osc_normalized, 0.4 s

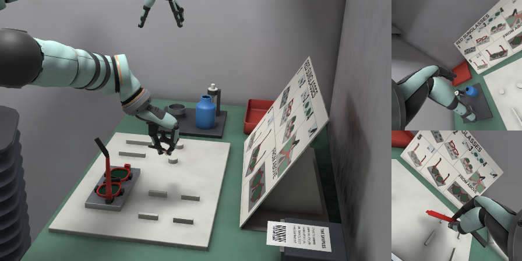R 525 -271 949, 4 6 -100, 94 -34 2, 0, tips 13 32 104, 13 49 105, 6 38 53. L 558 33 1155, 0 0 -100, -100 0 0, 81, tips 13 10 103, 18 -89 104, 3 -90 105. Base. Camera 370 -1304 1472, 19 89 -41, 98 -20 3

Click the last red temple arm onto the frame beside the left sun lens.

[-0.133, 0.197, 0.085, -0.432, 0.138, -0.010, 1.00, 0.000, 0.000, 0.000, 0.000, 0.000, 0.000, 0.000, 0.000, 0.000, 0.000, 0.000, 0.000, 0.000, 0.000, 0.000, -1.00, 0.000, 0.000, 0.000, 0.000, 0.000, 0.000, 0.000, 0.000, 0.000, 0.000, 0.000, 0.000]
